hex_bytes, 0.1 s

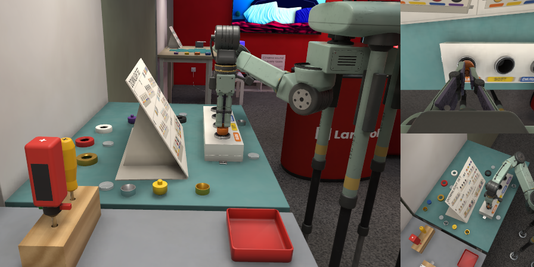R 78 304 965, 0 100 1, 0 -1 100, 9. Base. Camera 413, 1 34 94, 100 -3 0

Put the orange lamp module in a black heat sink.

806801850800800800F1F800800800
